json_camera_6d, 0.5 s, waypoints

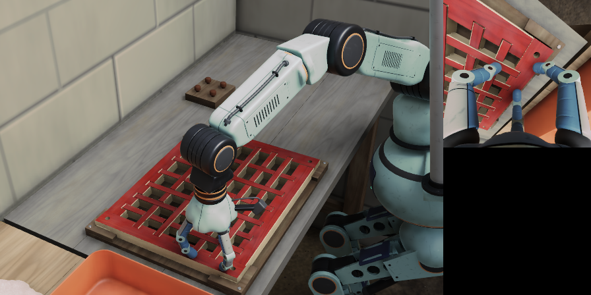R -17 204 1162, 2 80 60, -48 54 -69, 62, tips 0 -39 147, 34 19 146, -34 19 146. Base. Camera 889, 0 -82 -58
{"arm": {"position": [-0.017, 0.204, 1.162], "rotation": [0.874, 0.278, -0.397, -0.485, 0.537, -0.690], "gripper": 0.062, "thumb": [0.000, -0.039, 0.147], "index": [0.034, 0.019, 0.146], "middle": [-0.034, 0.019, 0.146]}, "base": [0.000, 0.000, 0.000]}

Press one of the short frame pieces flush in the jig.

{"arm": {"position": [-0.017, 0.210, 1.166], "rotation": [0.874, 0.278, -0.397, -0.485, 0.538, -0.689], "gripper": 0.062, "thumb": [0.000, -0.039, 0.147], "index": [0.034, 0.020, 0.146], "middle": [-0.034, 0.020, 0.146]}, "base": [0.000, 0.000, 0.000]}
